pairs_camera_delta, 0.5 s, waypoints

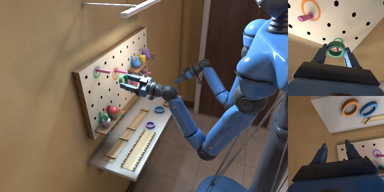R 248 -118 1576, -67 39 63, -41 51 -75, 58. L -91 -72 1063, -94 -27 21, -34 71 -61, 56. Base. Camera 949, -5 -84 -54

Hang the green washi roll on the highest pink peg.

R: position x=+0 y=+0 z=+0 | L: position x=-39 y=-27 z=-42 rotation rx=+4.4 ry=-5.1 rz=+7.6 grip=-2 | base forward=+0 left=+0 turn_left=+0.0
